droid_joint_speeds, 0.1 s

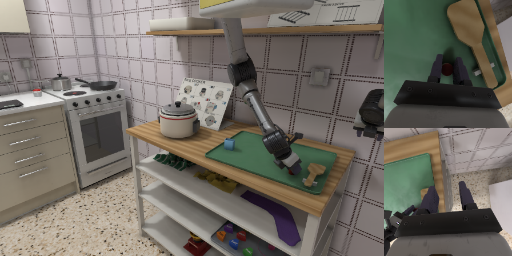R joints 41 42 -98 100 -11 -39 -99, 437 -147 1069, 62 34 -71, 48 -88 -1, 45. L joints 20 7 -103 60 -26 -58 -65, 287 11 878, 64 -4 -77, -6 -100 0, 25. Torso joints 738. Base. Camera -420 -624 1372, 35 87 -35, 93 -37 0

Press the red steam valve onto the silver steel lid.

[0.00, 0.00, 0.00, 0.00, 0.00, 0.00, 0.00, 0.52, 0.00, 0.00, 0.00, 0.00, 0.00, 0.00, 0.00, 1.00, 0.000, 0.000, 0.000, 0.00]
